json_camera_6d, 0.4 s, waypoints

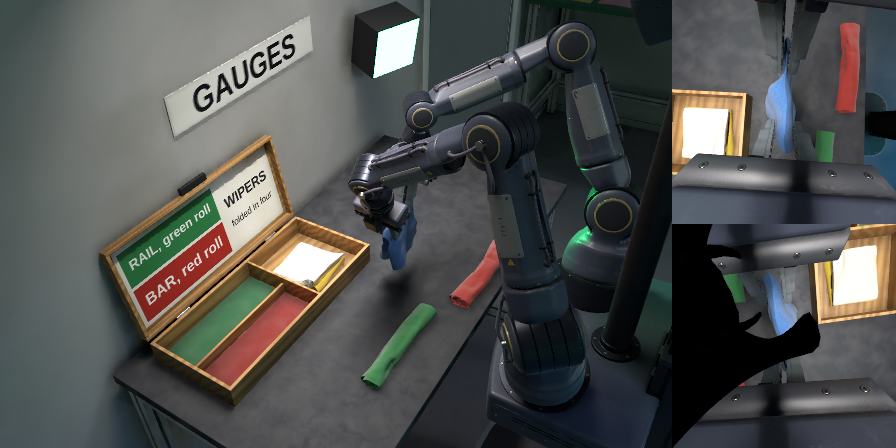R 159 -50 1427, -7 83 55, -80 -38 47, 6. L 118 17 1397, 24 48 84, 81 37 -45, 24. Base. Camera 1068, -7 -79 -62
{"right": {"position": [0.159, -0.050, 1.427], "rotation": [-0.598, 0.408, -0.690, -0.798, -0.377, 0.469], "gripper": 0.006}, "left": {"position": [0.118, 0.017, 1.397], "rotation": [0.530, -0.793, 0.300, 0.812, 0.373, -0.449], "gripper": 0.024}, "base": [0.000, 0.000, 0.000]}

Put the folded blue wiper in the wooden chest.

{"right": {"position": [0.159, -0.050, 1.427], "rotation": [-0.594, 0.411, -0.692, -0.802, -0.368, 0.470], "gripper": 0.007}, "left": {"position": [0.118, 0.017, 1.397], "rotation": [0.531, -0.792, 0.302, 0.813, 0.374, -0.446], "gripper": 0.014}, "base": [0.000, 0.000, 0.000]}
